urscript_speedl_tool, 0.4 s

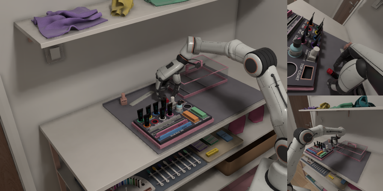R 83 889 1436, -3 100 -1, -97 -4 -24, 27, tips 21 33 176, 22 101 178, 9 62 105, -14 57 94, -30 56 85. Base. Camera 931, -2 52 85, 100 5 0

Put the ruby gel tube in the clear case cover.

speedl(in_tool([0.001, -0.001, 0.028, 0.00, 0.00, 0.00]), a=5)
rq_move(208)
set_thumb([0.000, 0.005, 0.000])
set_index([-0.002, -0.001, 0.000])
set_middle([0.000, 0.000, 0.000])
set_ring([0.000, 0.000, 0.000])
set_little([0.000, 0.000, 0.000])
set_base([0.000, 0.000, 0.000])
